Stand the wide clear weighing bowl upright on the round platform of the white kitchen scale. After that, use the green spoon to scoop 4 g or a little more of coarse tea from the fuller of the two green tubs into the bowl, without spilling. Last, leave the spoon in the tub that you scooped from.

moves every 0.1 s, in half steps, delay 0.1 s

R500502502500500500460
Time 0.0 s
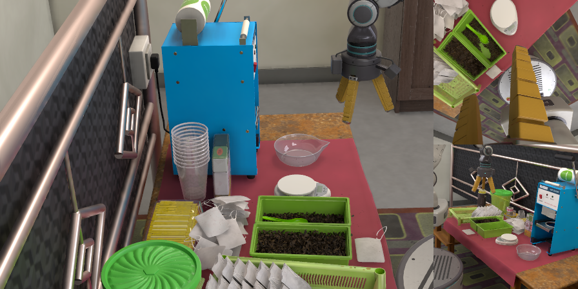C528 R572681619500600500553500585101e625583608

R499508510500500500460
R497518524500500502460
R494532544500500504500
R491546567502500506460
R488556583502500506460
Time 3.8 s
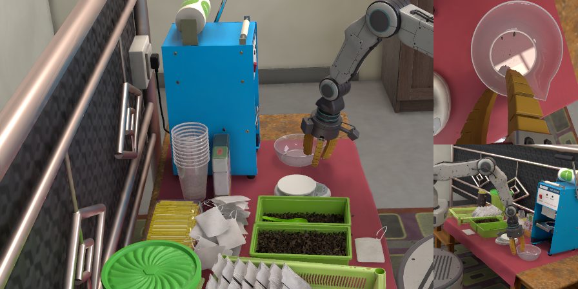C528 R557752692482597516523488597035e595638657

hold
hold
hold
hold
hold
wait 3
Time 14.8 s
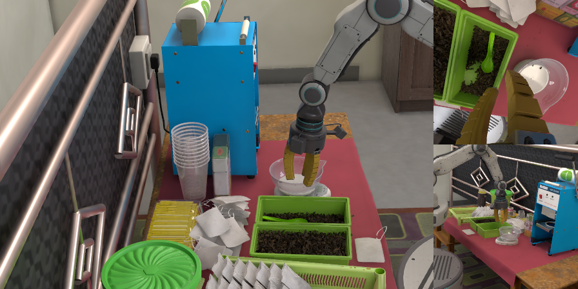C528 R539730628488599503448491585032e586617618

R445506453502466498500
R448510455502464500500
R456524460502464500500
R466534470502466500500
R481538483502474500500
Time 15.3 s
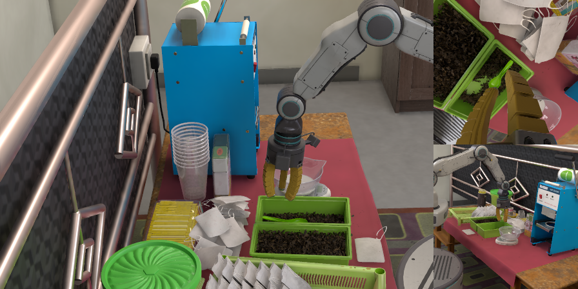C528 R526734616489599501424491564032e579625611

R492534492502482500500
R498522500
R502508500500498500500
hold
hold
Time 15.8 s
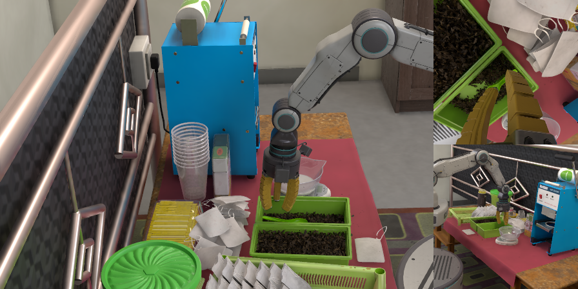C528 R524739615489599501417491555032e577632609

R500502502
hold
R500510502
R500522502
R500534502
R500540502500502500500
R500540502
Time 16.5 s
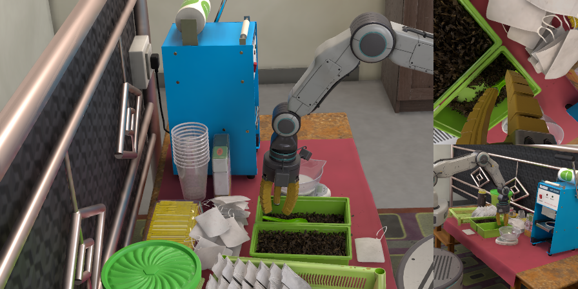C528 R524743615490599501417491555032e575635610

R502536502
R500532500
R500528500
R502522500
hold
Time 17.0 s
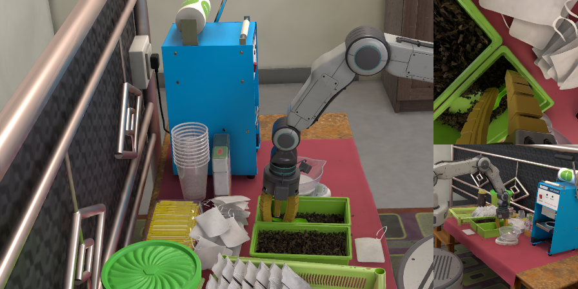C528 R524752615490599501417491556032e573642610

hold
R500502500500500500477
hold
hold
hold
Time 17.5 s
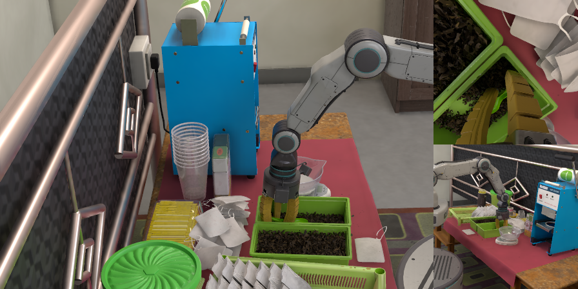C528 R524753615490599501417491556030e573643610

hold
hold
hold
hold
hold
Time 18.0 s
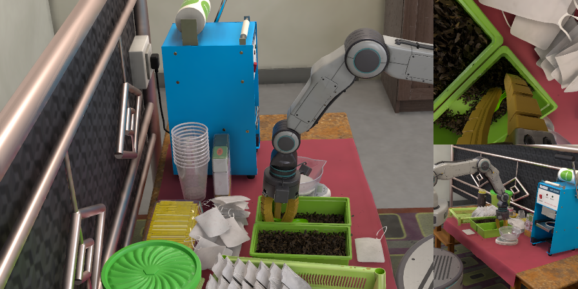C528 R524753615490599501417491555017e573643610

hold
R500486502
R500468502
R500446502
R502434498
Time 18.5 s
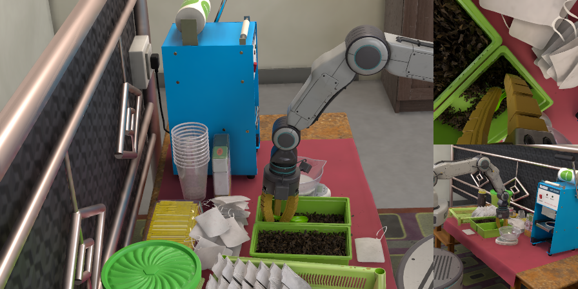C528 R524750615489599501417491556017e574640610

R497426490500500506500
R497432480501500512500
R492448462501502522500
R487468447500502530500
R487480439498500536500
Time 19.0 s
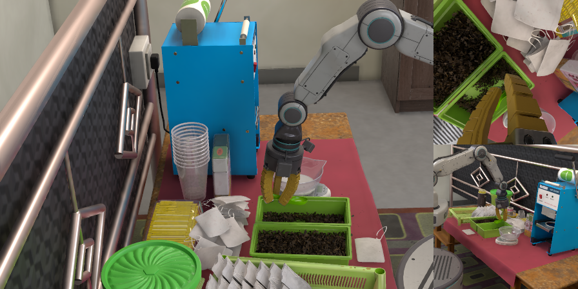C528 R523733611480598501419483556017e579624607

R487482437496500536500
R487482437494500536500
R485484437492500536500
R487484437492500534500
R489486440490498535500
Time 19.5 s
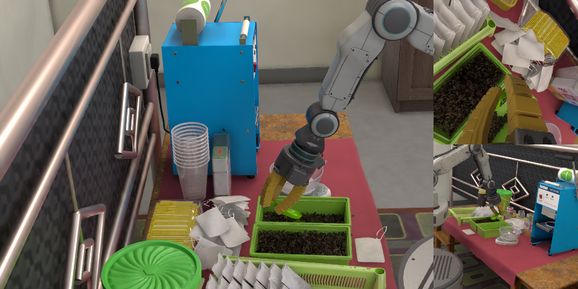C528 R520727594450587498429460558017e583618598

R496496454490498537500
R504508468492498536500
R511516481494500532500
R514516493495500526500
R508512500497500516500
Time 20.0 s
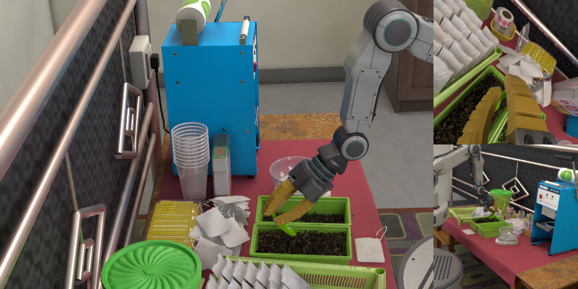C528 R520727584426567491442445561017e581623592

R502504502
hold
hold
hold
hold
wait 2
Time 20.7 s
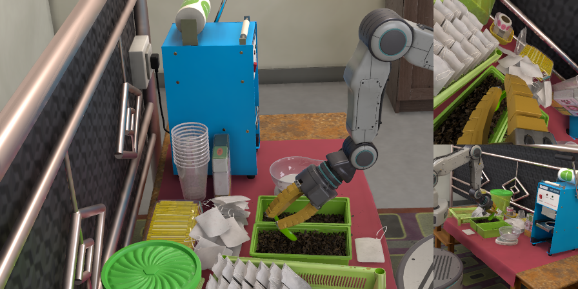C528 R521728584422561490446442561017e579626591

hold
hold
hold
hold
R506516502496504498500
R514530503492506498500
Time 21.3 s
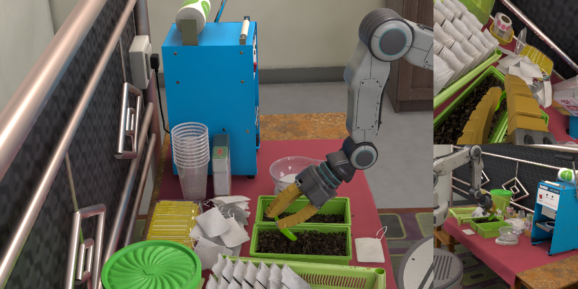C528 R521728584422562490447442562017e579626591

R518538501492506496500
R518538499496502494500
R518534497499500488500
R520532497501500484500
R522528495503500474500
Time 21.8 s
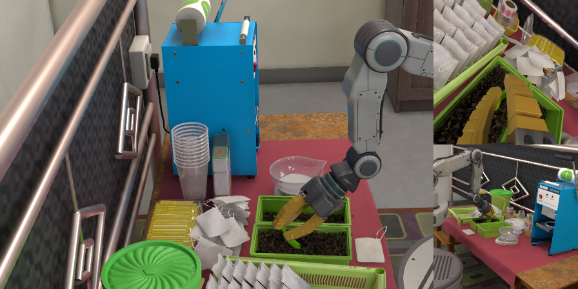C528 R525737583426566490445448566017e577632591

R524524493502498466500
R522514493504498462500
R518512495504498462500
R510510497504500462500
R506508498504500462500
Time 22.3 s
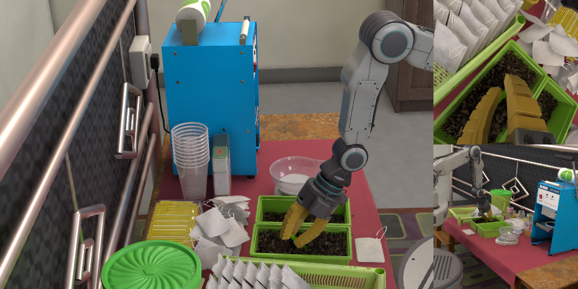C528 R530742582450586492431465563017e579627589

R504504498504500462500
R502502498506500462500
R502498500506500462500
R504490500506500464500
R504486500504500466500
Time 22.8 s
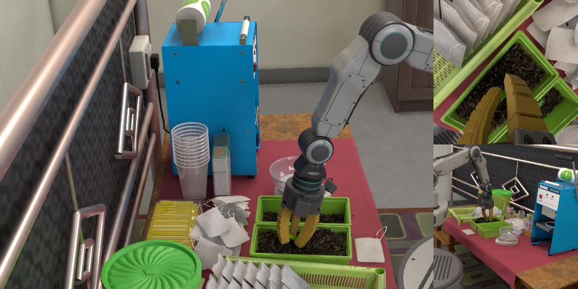C528 R531742581482598497423487562017e579627589

R504486500505500472500
R504490502503500484500
hold
R502502502500500498500
hold
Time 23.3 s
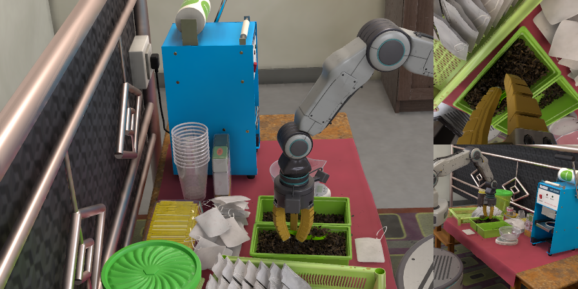C528 R531739581498600500422499562017e578631589

hold
hold
hold
R500502500
hold
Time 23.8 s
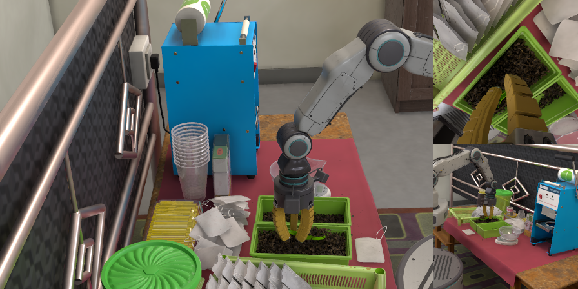C528 R531739581499600500422499562017e577631589

R502502500
hold
hold
hold
R500488502
R498474508
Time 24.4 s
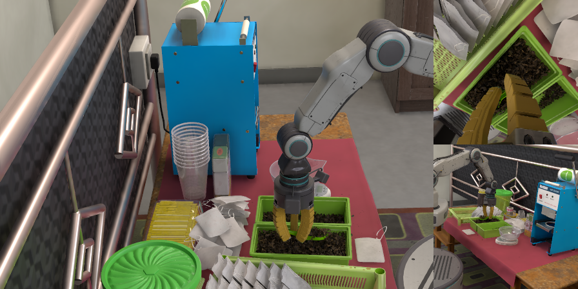C528 R532739581499600500422499562017e577631589

R497462528500504502500
R497462550500508504500
R496476572500512504500
R495492588500514504500
R493498596500516504500
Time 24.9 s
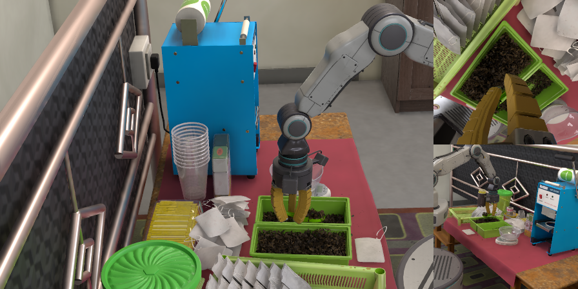C528 R531731590496600500425497566017e580624595

R491498597500516506500
R491500597500516506500
R493500596500516504500
R493500598500514504500
R493498598502514506500
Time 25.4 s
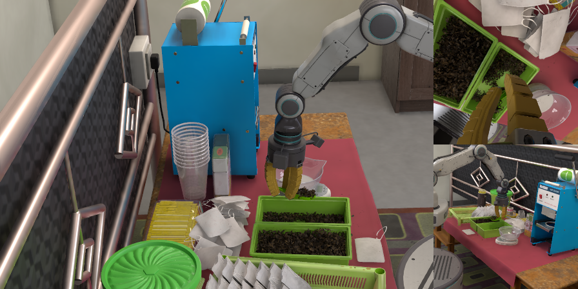C528 R528730616492600501435494576017e580624610

R493498596502514506500
R495500596502514506500
R495500596502512504500
R493498596502512506500
R492498587504510508500
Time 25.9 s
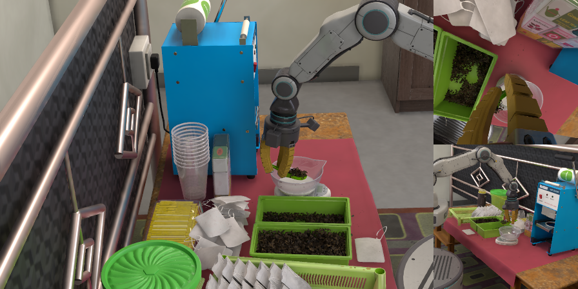C528 R526730641489599504446491583017e581627624

R496500572505508512500
R499500550509506522500
R501498528514504529500
R503496512516502533500
R504498504516500535500
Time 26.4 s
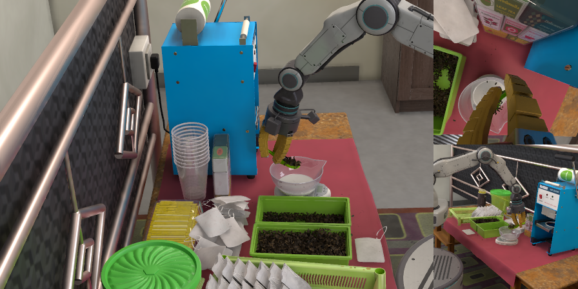C528 R524729657474596511454477586017e585626631

R504498500516500535500
R504496500516500535500
R504496498516500535500
R506494498516500535500
R506494498516500535500
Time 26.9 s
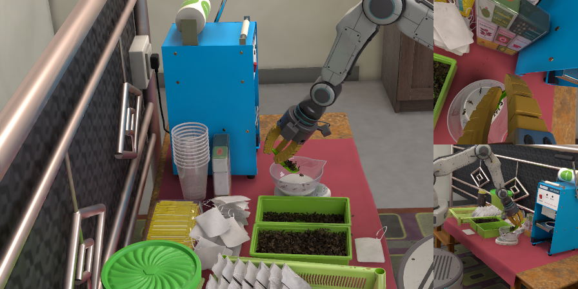C528 R526728657446580524465453581017e587621631

R508492498516500535500
R508490498516500535500
R510490497516500535500
R510490495516500535500
R510490495514500535500
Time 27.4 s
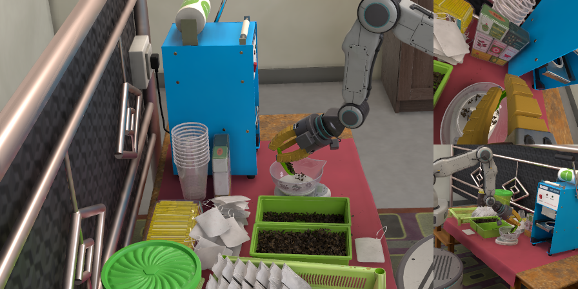C528 R528725656424556533483434573017e584627632

R508490498512500531500
R508492498511500523500
R504496500507500514500
hold
hold
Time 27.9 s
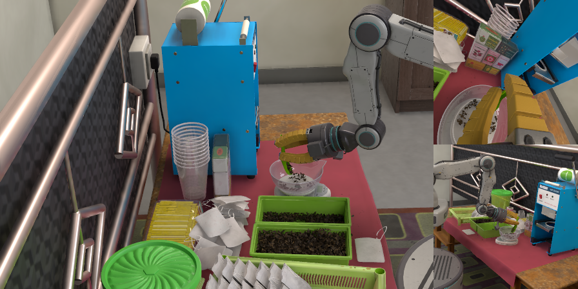C528 R530723655413533537500425566017e581637633

hold
hold
hold
hold
hold
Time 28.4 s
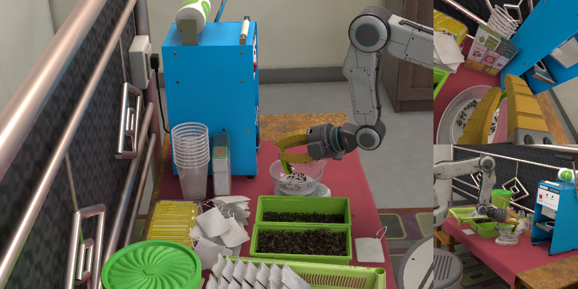C528 R530723655413533537500425566017e581638633

hold
hold
hold
hold
hold
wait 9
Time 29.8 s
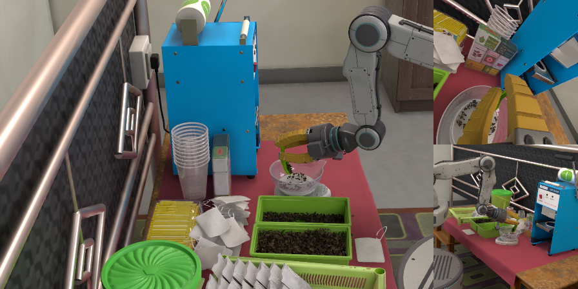C528 R530723655413533537500425566017e581638633

hold
hold
hold
R494490502495500490500
R488478505491500478500
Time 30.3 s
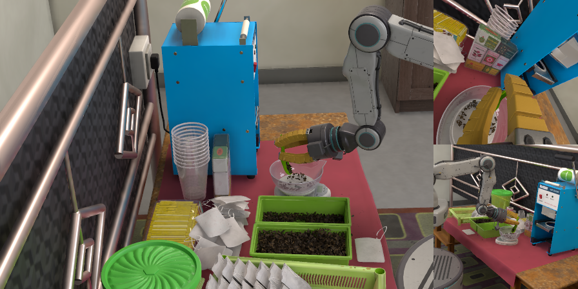C528 R530723655414534537499425566017e581638633

R486468503486500469500
R484468495484498467500
R480474469487494475500
R477488439489488483500
R473500413491484490500
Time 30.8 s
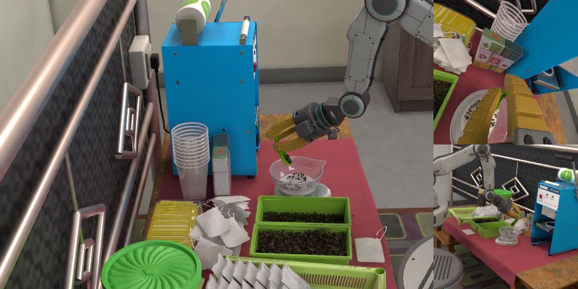C528 R525715651423557530480435574017e588618628

R471506397494482498500
R472508389494480500500
R472510387494480500500
R470508387494480500500
R470508385494480500500
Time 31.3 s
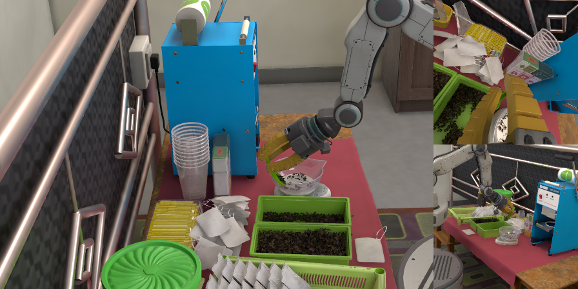C528 R518716625421560514466440573017e585617615

R470508385494480498500
R472508387494480498500
R472508387496480498500
R474514393496482498500
R486536417496486500500
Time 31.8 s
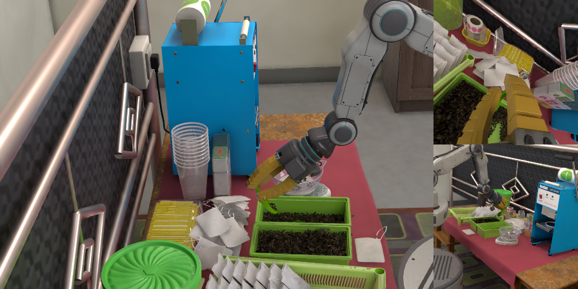C528 R510718595421562497453443568017e582619600

R499558446496492500500
R511566471
R517560489498498498500
R520548497500498496500
R520538499500498494500
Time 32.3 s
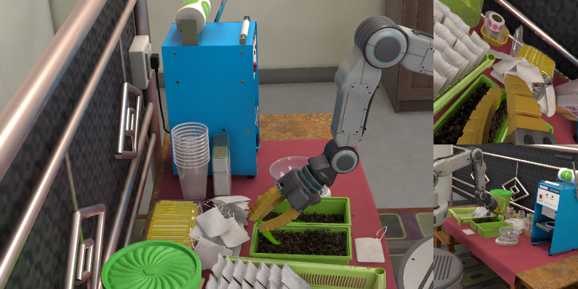C528 R512732585422562491449446566017e577630593

R520534499501500490500
R522534497501500484500
R522528495503500474500
R522522495502500466500
R520516495504500462500
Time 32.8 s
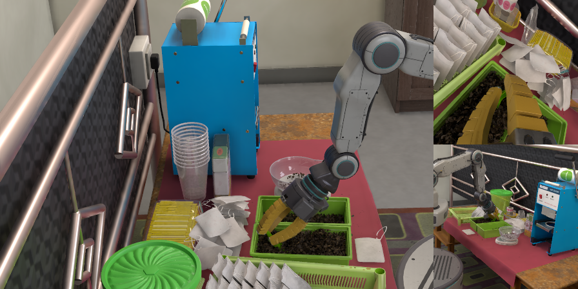C528 R517740584433574492440453565017e576633591

R518512495504498462500
R512508495504498462500
R506506498504500462500
R502504498504500462500
R502504500504500462500
